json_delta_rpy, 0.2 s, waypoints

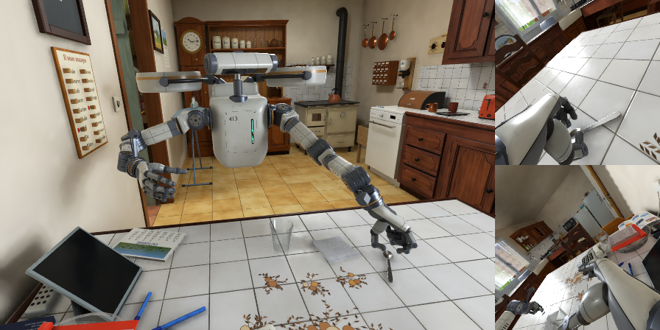R 479 -223 996, 17 97 -19, 98 -17 2, 96, tips 15 -12 123, 21 106 124, 4 106 125, -13 107 122, -28 104 102. L 639 344 788, 13 -6 -99, -48 -87 -1, 13, tips 17 -27 106, 17 -66 108, 6 -43 74, -10 -40 66, -21 -39 60. Camera 1191 -105 1260, -94 11 -32, 13 99 -4

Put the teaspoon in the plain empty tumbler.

{"right": {"position": {"x": 0.0, "y": 0.3, "z": -0.1}, "rotation": {"roll": -0.1, "pitch": 0.0, "yaw": 0.1}}, "left": {"position": {"x": -0.3, "y": -0.1, "z": -0.4}, "thumb": {"thumb_x": -0.1, "thumb_y": 0.2, "thumb_z": 0.1}, "index": {"index_x": -0.7, "index_y": -0.1, "index_z": 0.1}, "middle": {"middle_x": -0.1, "middle_y": -0.1, "middle_z": -0.4}, "little": {"little_x": 0.3, "little_y": 0.0, "little_z": 0.1}}}
